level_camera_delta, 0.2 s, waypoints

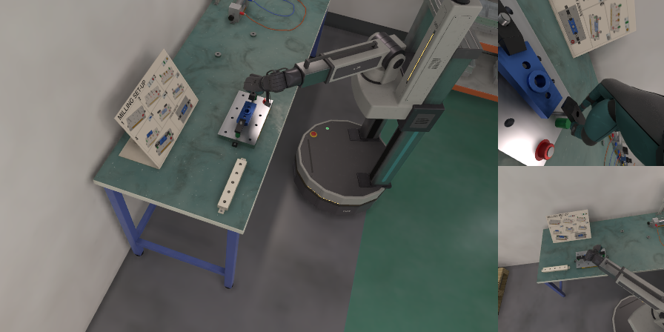R 112 1314 1283, 15 87 47, -95 0 30, 6, tips 15 27 121, 16 64 122, 7 32 70, -8 28 64, -17 31 57. Base. Camera 1415, 6 83 55, 100 -7 0

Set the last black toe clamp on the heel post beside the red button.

R500500500501500500494t501515495i502486496m500500500r500500499l501500501 B500500500
